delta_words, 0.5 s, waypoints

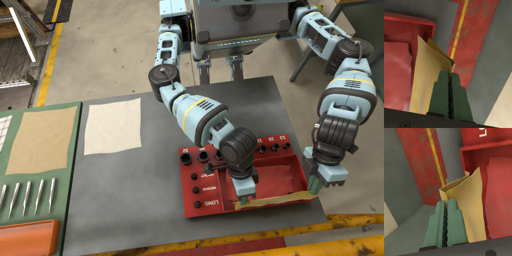R 116 622 43, 14 84 -53, -10 55 83, 2. L 329 620 71, 1 83 -55, 10 -55 -83, 2. Base. Camera 775, -5 91 41, 100 6 0

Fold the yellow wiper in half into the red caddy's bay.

R left 3 down 17 away 5 tipaway 1 close 2 L left 1 down 17 away 5 tipaway 1 close 2
